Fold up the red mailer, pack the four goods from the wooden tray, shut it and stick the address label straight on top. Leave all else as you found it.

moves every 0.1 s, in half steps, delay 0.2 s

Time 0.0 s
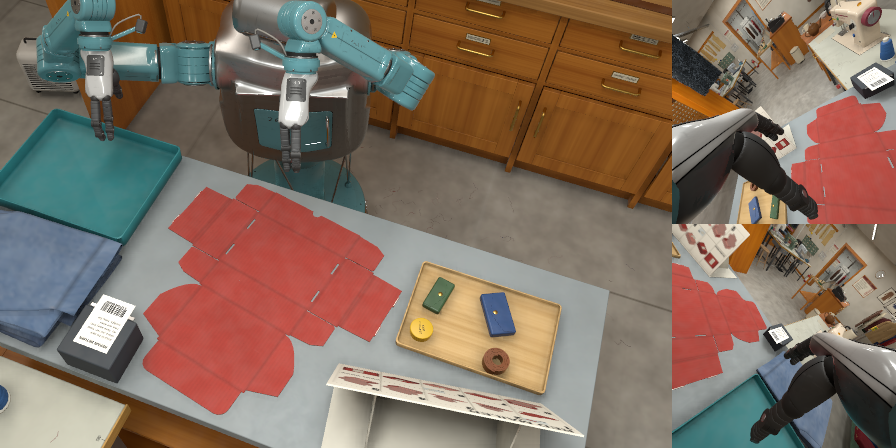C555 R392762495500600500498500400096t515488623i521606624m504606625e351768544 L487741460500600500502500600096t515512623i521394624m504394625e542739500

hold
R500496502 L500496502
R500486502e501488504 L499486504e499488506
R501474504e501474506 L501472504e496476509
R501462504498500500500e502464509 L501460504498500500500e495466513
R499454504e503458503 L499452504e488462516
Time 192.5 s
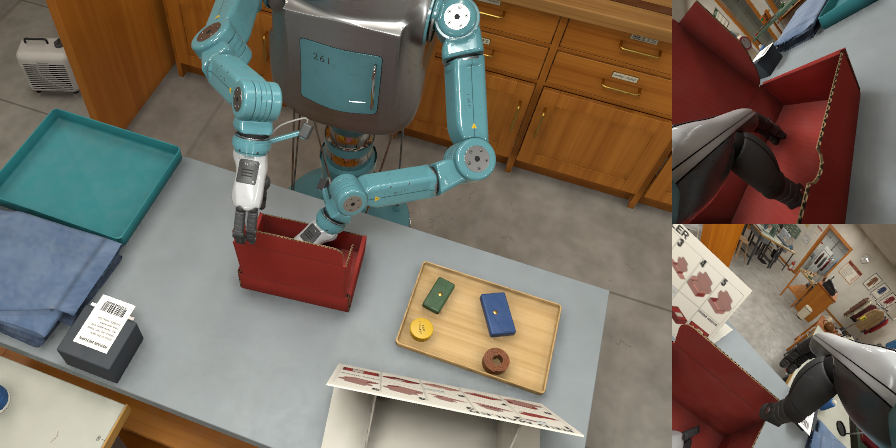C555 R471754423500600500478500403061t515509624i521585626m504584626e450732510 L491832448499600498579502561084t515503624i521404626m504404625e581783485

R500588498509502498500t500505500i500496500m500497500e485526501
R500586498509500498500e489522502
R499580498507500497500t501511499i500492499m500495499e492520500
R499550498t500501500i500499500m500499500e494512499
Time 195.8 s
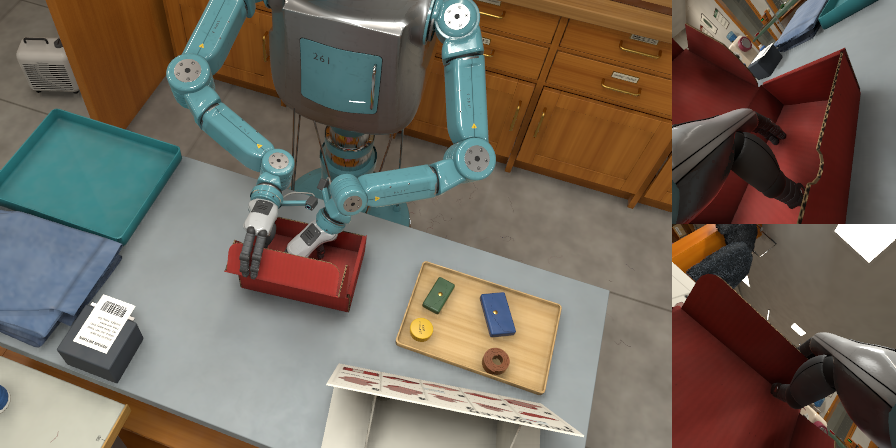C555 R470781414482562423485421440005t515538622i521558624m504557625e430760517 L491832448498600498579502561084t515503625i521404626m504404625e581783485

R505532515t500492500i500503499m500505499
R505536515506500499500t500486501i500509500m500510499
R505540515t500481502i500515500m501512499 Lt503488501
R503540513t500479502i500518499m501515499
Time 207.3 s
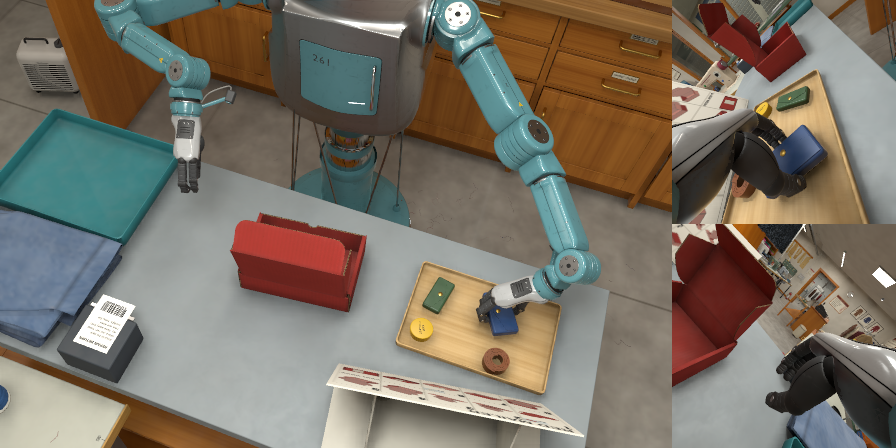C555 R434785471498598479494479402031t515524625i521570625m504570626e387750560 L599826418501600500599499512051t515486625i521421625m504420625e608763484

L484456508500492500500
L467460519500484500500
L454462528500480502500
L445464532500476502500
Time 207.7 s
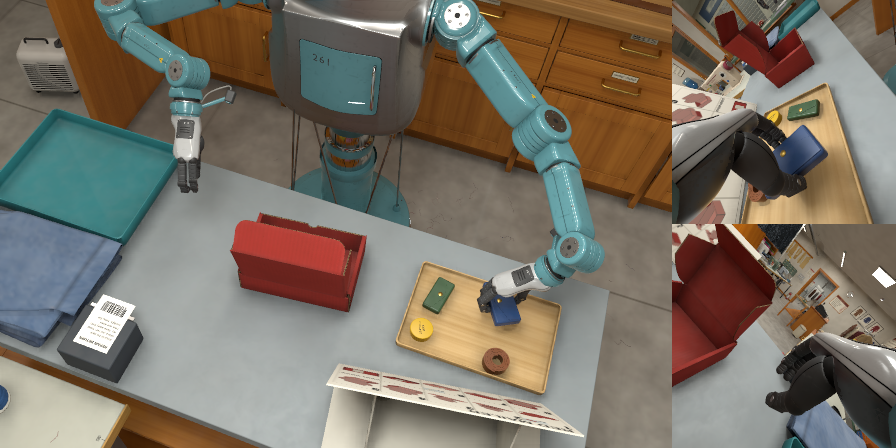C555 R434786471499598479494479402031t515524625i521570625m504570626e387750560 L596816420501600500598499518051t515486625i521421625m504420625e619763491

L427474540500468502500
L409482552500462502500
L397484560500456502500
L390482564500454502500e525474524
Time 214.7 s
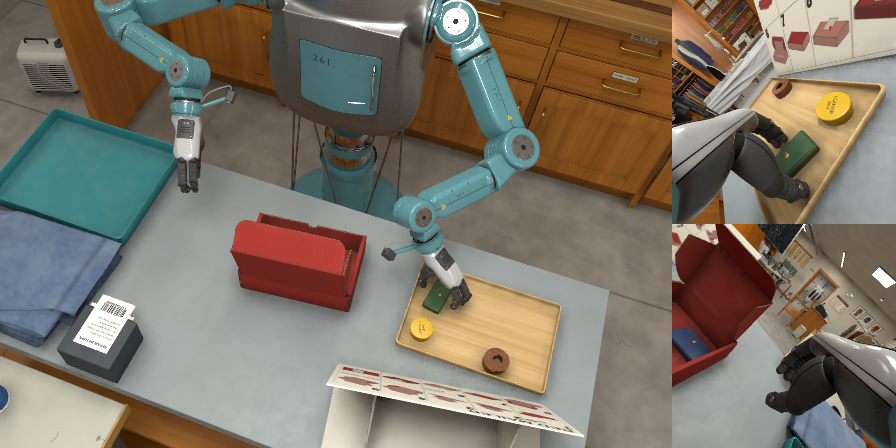C555 R434786472498598479494479402031t515524625i521570625m504570626e387750560 L567831431500600500420500561066t515494625i521413626m504413625e605781492

Lt500492500i500506500m500503500
Lt501485499i500510500m500506500
Lt501480498i500512499m500508499
Lt501481497i500512498m500509499
Lt501483497i500513498m500511499
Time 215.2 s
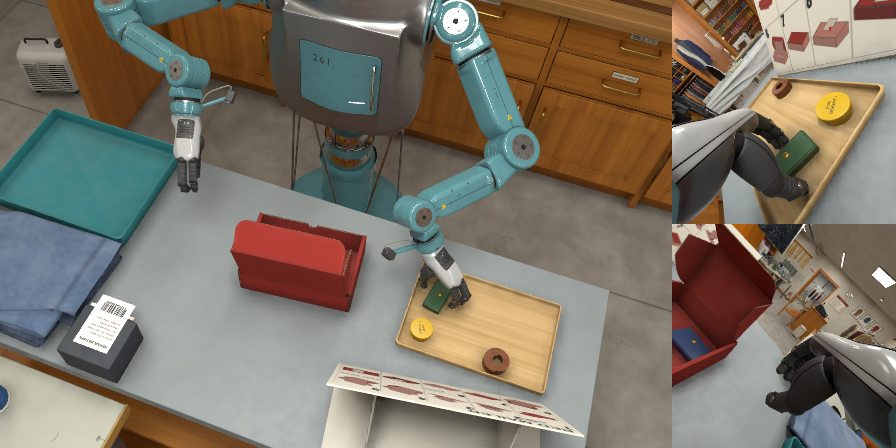C555 R434786472498598479494479402031t515524625i521570625m504570626e387750560 L567831431500600500420500561047t516482624i521422625m504418625e605781492

Lt501487497i500513498m500510499
Lt501486497i499514498
L500494500t501485497i499514498m500507499
L500458502
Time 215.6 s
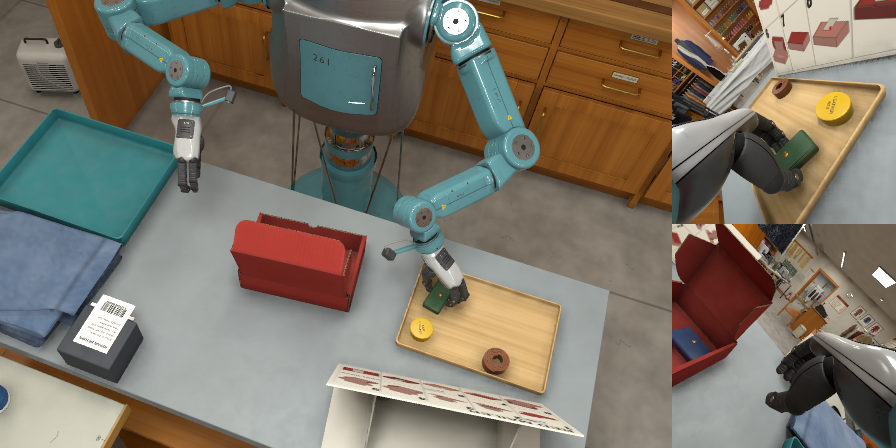C555 R434786472498598479494479402031t515524625i521570625m504570626e387750560 L567831431500600500420500561037t516477624i521425625m504425625e605781492

L495418503500504500500t501483496
L479408518500522500500
L461420536500540500500
L447442551500554500500e524476502
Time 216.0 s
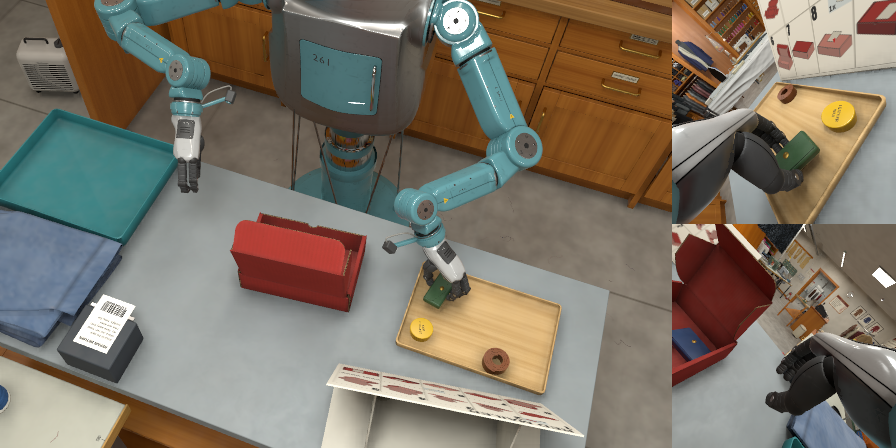C555 R434786472498598479494479402031t515524625i521570625m504570626e387750560 L566820431500600499422500563037t516478624i521426625m504427625e607777490

L437462557502562500500e522480503
L426474559502566499500
L417478554502568500500
L402482538502566500500
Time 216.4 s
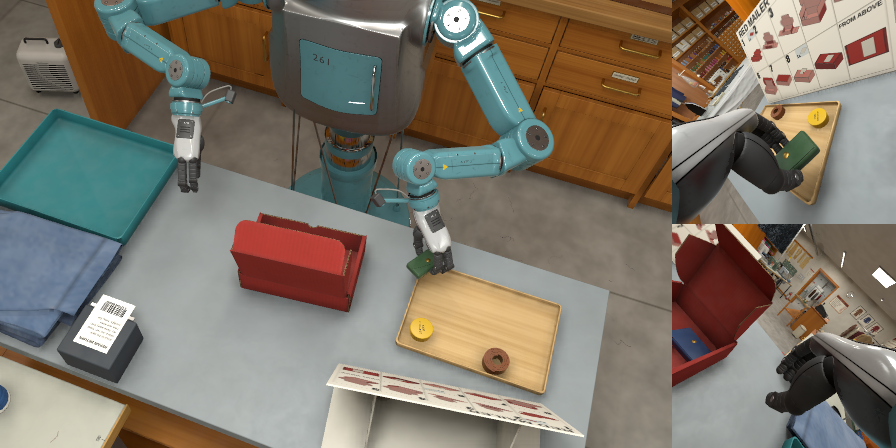C555 R434786472498598479494479402031t515524625i521570625m504570626e387750560 L555808443500600499454501589037t515478624i521426625m504427625e611774490

L386486520500560500500
L376494501500550500500e428506464
L376500487502540500500e416502464
L378504477501534502500e411502469
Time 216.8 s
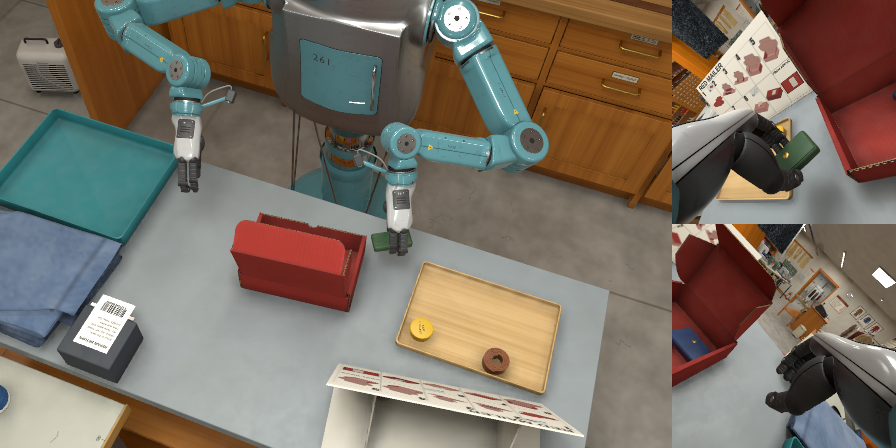C555 R434786472498598479494479402031t515524625i521570625m504570626e387750560 L533805450501600499499501600037t515478624i521426625m504427625e601775486

L386504477500530502500e416500474
L428504485500518502500
L473502494500506502500
L498500500
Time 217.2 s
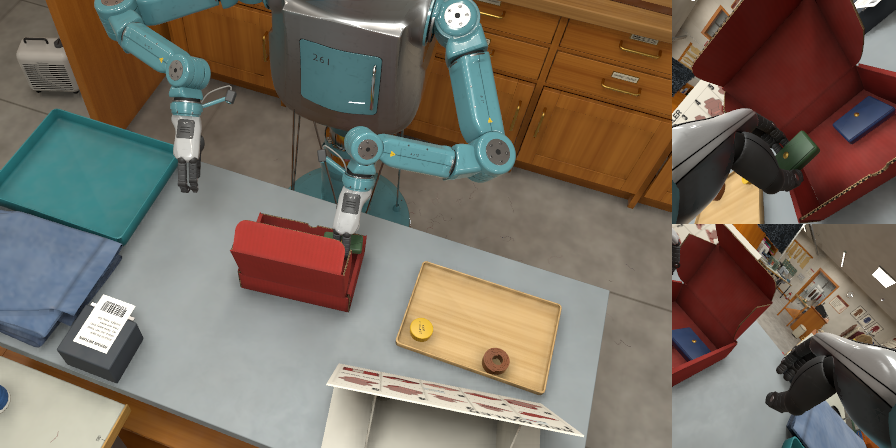C555 R434786472498598479494479402031t515524625i521570625m504570626e387750560 L508806447501600500523500597037t515478624i521426625m504427625e584775480

hold
L499504496
L493524478
L487544460
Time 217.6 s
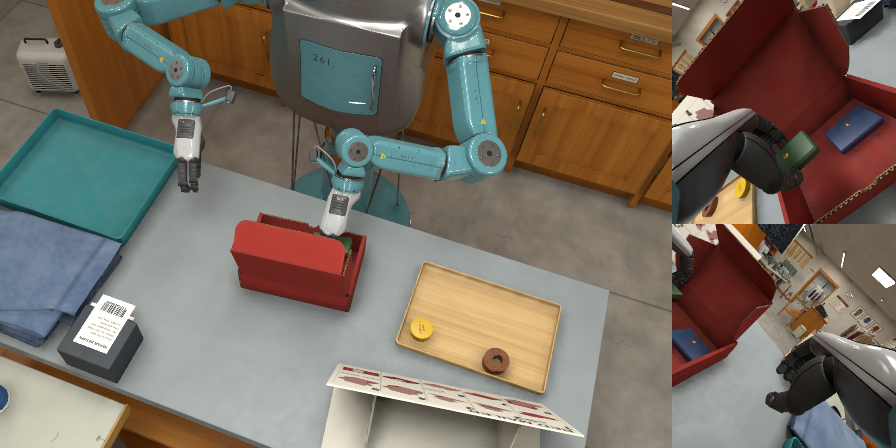C555 R434786472498598479494479402031t515524625i521570625m504570626e387750560 L507806446500600500524500597037t515478624i521426625m504427625e584775480

L488562462
L491574475
L496578489
L501572496
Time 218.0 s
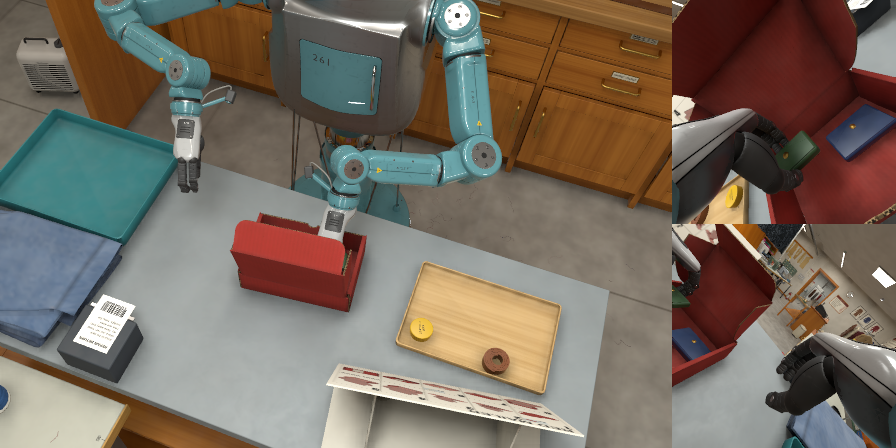C555 R434786472498598479494479402031t515524625i521570625m504570626e387750560 L505816440501600500523500597037t515478624i521426625m504427625e581779482

L500556500e502516511
L500540500
L500520500
hold
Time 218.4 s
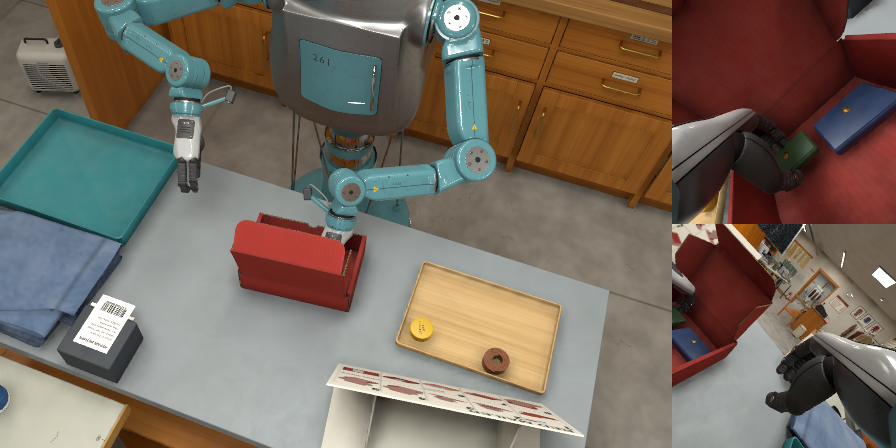C555 R434786472498598479494479402031t515524625i521570625m504570626e387750560 L504830439500600500524500597037t515478624i521426625m504427625e581783485

hold
L500502500
Lt502487497i500509498m500504499
L500500500t501496500i500503500m500501500
L500498500t500501500i500499500m500499500
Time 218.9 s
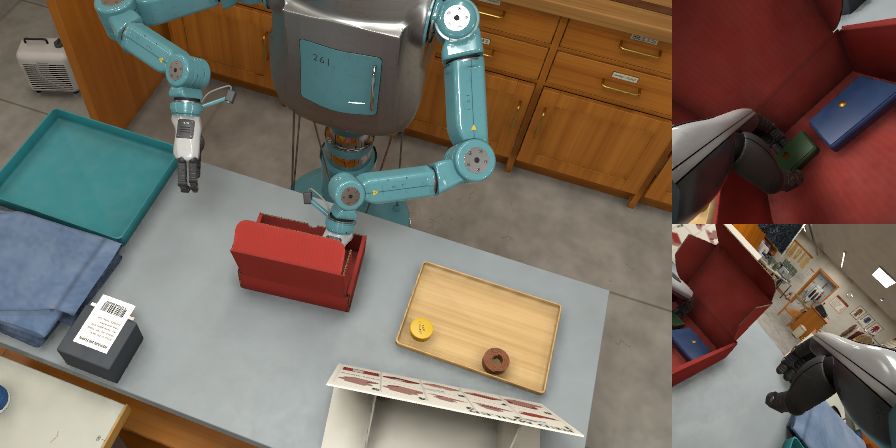C555 R434786472498598479494479402031t515524625i521570625m504570626e387750560 L504831439500600500523500597037t516478624i521426625m504427625e581783485

L500492500t500501500i500498500m500498500
L500482500t500501500i500498500m500498500
L500454502t500502500i500498500m500497500
L501422506t500506500i500496500m500495500
